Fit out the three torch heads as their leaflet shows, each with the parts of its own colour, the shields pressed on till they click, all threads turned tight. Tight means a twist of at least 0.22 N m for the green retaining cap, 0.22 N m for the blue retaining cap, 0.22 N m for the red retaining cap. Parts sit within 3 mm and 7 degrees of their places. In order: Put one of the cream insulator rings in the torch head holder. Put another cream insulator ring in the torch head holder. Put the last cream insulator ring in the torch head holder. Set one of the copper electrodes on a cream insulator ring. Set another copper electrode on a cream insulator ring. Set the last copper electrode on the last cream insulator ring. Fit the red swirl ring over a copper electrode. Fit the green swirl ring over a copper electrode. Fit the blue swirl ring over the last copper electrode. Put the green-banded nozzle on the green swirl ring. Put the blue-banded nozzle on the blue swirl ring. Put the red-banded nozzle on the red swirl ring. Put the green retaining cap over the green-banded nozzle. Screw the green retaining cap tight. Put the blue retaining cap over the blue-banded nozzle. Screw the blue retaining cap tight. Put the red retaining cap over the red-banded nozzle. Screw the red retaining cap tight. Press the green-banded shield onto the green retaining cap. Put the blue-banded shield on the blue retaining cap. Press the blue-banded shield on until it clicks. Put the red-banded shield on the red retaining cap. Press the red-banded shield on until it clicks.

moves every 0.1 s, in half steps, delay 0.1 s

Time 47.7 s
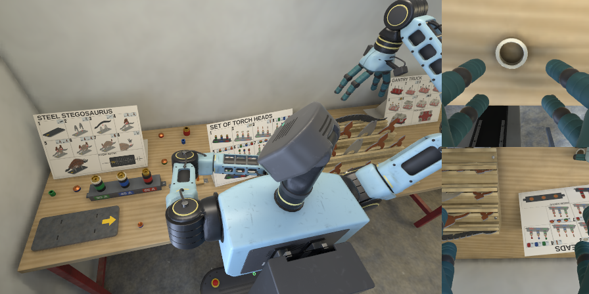C548 R613596403500600500402500479112t519434631i519566631m481566631r481434631e642579343 L552712375500600500598500522050t519533631i519467631m481467631r481533631e475659373

L494546487
L496554486498500501500
L496554491
L498546494
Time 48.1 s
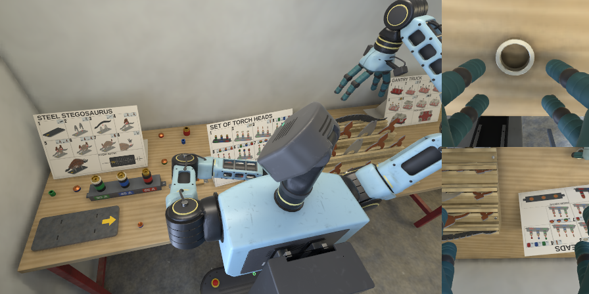C548 R613596403500600500402500479112t519434631i519566631m481566631r481434631e642579343 L551721373500600499598500522050t519533631i519467631m481467631r481533631e475661371

L498528497
L498512497
hold
hold
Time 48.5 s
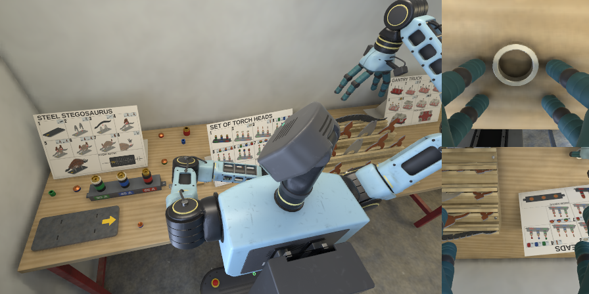C548 R613596403500600500402500479112t519434631i519566631m481566631r481434631e642579343 L551726373500600499598500522051t519534631i519467631m481467631r481533631e475664370

Lt500489500i500510500m500510500r500490500
Lt500496499i500505499m500505499r500495499
Lt500495499i500507499m500507499r500493499
Lt500495499i500507499m500507499r500493499
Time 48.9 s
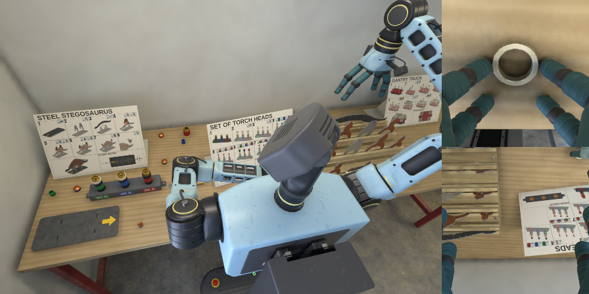C548 R613596403500600500402500479112t519434631i519566631m481566631r481434631e642579343 L551726373500600500598500522040t519529631i519472631m481472631r481528631e475664370

hold
Lm500505499
Lt500495499i500506499m500504499r500496499
Lt500495500
hold
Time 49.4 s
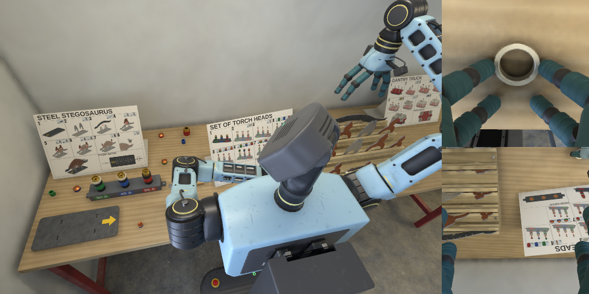C548 R613596403500600500402500479112t519434631i519566631m481566631r481434631e642579343 L551726373500600499598500522035t519526630i519475631m481480630r481521630e475664370

hold
L499502498
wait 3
L496474498
L490446499
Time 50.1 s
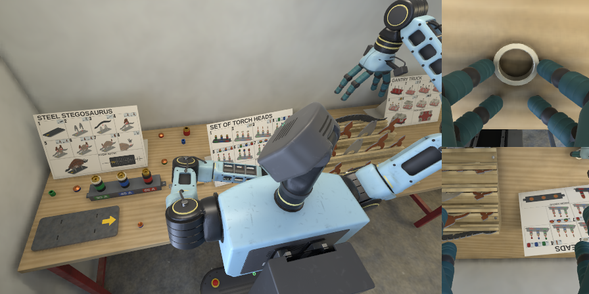C548 R613596403500600500402500479112t519434631i519566631m481566631r481434631e642579343 L551725373500600500598500522035t519526631i519475631m481481629r481520629e475664370

L471418503
L448406506
L423408511
L404418514
